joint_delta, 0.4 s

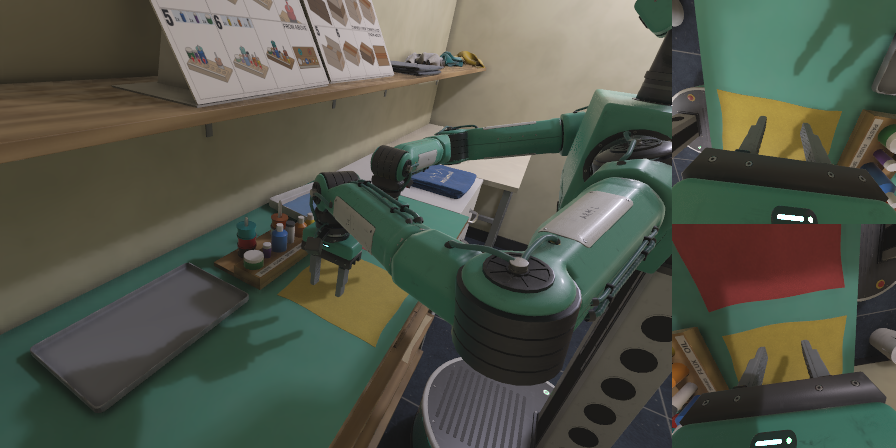R joints 72 -9 -84 78 -109 95 -3, 495 202 83, 0 0 -100, -100 2 0, 51. L joints 64 73 -73 110 80 -85 -54, 506 422 83, 0 0 -100, 100 -3 0, 50. Torso joints 604. Base. Camera 231 948 546, 40 -78 -48, -86 -50 10

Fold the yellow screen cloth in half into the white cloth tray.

R488497488491489484497500 L483497493490490518495500 B500500500
